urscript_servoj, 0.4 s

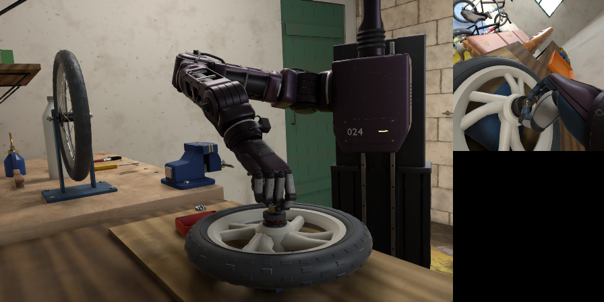R joints 108 46 -119 103 110 -37 -17, 505 -95 105, 0 -1 -100, 45 89 -1, 6, tips 15 26 90, 15 51 92, 5 38 53, -8 34 48, -18 35 43. Torso joints 636. Base. Camera 1036 119 278, -87 -48 -12, -48 88 -6
servoj([1.8936, 0.7962, -2.0734, 1.7914, 1.9254, -0.6442, -0.3008])
rq_move(235)
set_thumb([0.015, 0.026, 0.090])
set_index([0.015, 0.051, 0.092])
set_middle([0.005, 0.038, 0.053])
set_ring([-0.008, 0.034, 0.048])
set_little([-0.018, 0.035, 0.043])
set_torso([0.636])
set_base([0.000, 0.000, 0.0000])

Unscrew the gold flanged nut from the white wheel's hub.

servoj([1.6648, 0.6450, -1.7784, 1.3705, 2.3015, -1.2458, -1.3449])
rq_move(255)
set_thumb([0.015, 0.033, 0.087])
set_index([0.017, 0.044, 0.088])
set_middle([0.005, 0.037, 0.053])
set_ring([-0.008, 0.035, 0.047])
set_base([0.000, 0.000, -0.0001])
